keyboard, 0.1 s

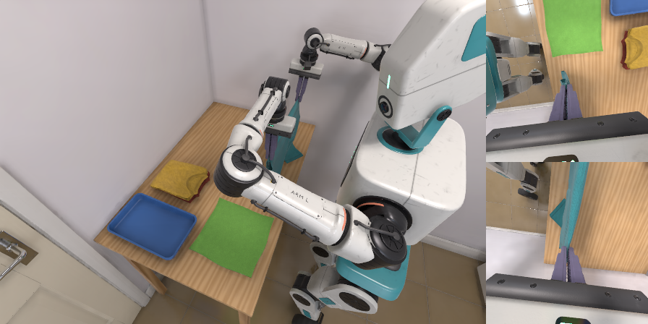R 246 610 951, -5 100 2, -92 -5 38, 4. L 89 610 593, 1 100 0, -92 1 38, 3. Base. Camera 1662, -1 74 68, 100 1 0

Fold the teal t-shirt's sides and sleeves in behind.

R> a8 f6 w4 l1 x3 L> a8 f6 w2 x3
